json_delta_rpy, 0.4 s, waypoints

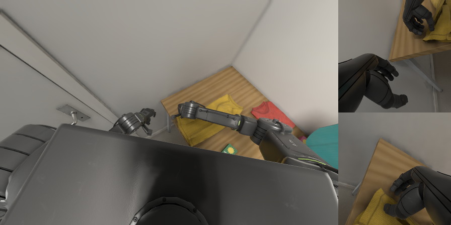R 394 -11 829, -16 -6 -98, 93 32 -17, 25, tips 12 20 104, 18 58 105, 3 59 105, -10 59 102, -23 60 92. L 314 152 874, 0 0 -100, -97 24 0, 39, tips 13 -13 104, 18 -65 106, 3 -65 106, -11 -66 102, -23 -67 92. Base. Camera 111 11 1477, 40 7 -91, 18 -98 0

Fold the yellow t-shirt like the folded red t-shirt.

{"right": {"position": {"x": -0.9, "y": -2.1, "z": -12.8}, "rotation": {"roll": 0.0, "pitch": 0.0, "yaw": -0.5}, "thumb": {"thumb_x": 0.2, "thumb_y": 0.1, "thumb_z": 0.0}, "index": {"index_x": -0.1, "index_y": -0.6, "index_z": 0.0}, "middle": {"middle_x": 0.0, "middle_y": 0.1, "middle_z": 0.0}, "ring": {"ring_x": 0.0, "ring_y": -0.6, "ring_z": -0.1}, "little": {"little_x": 0.0, "little_y": 0.2, "little_z": 0.0}}, "left": {"position": {"x": 0.0, "y": 0.1, "z": 0.0}, "grip": 0.48, "thumb": {"thumb_x": 0.1, "thumb_y": -0.3, "thumb_z": 0.0}, "index": {"index_x": 0.0, "index_y": 0.5, "index_z": 0.0}, "middle": {"middle_x": 0.0, "middle_y": -0.1, "middle_z": 0.0}, "little": {"little_x": 0.1, "little_y": 0.5, "little_z": 0.0}}}
